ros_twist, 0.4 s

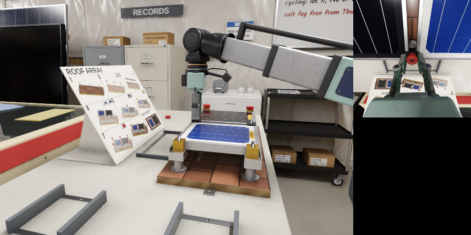R 191 643 993, 0 0 -100, -98 -20 0, 26. Base. Camera -542 378 1157, 89 41 -22, 42 -91 0

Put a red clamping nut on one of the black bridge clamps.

twist: {linear: {x: 0.000, y: 0.000, z: 0.002}, angular: {x: 0.00, y: 0.00, z: -1.97}}
gripper: {position: 0.016}
cmd_vel: {linear: {x: 0.000, y: 0.000}, angular: {z: 0.000}}
